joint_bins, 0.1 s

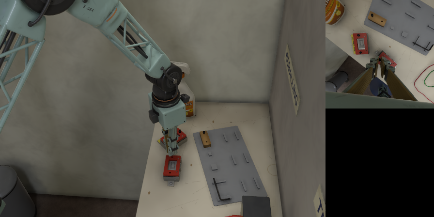R joints -50 40 110 0 30 -165, 499 554 84, 0 0 -100, 58 -81 0, 7. Torso joints 164. Camera 691 -274 1059, -18 72 -67, 98 16 -9

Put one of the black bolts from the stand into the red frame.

128 128 128 128 128 128 0 128
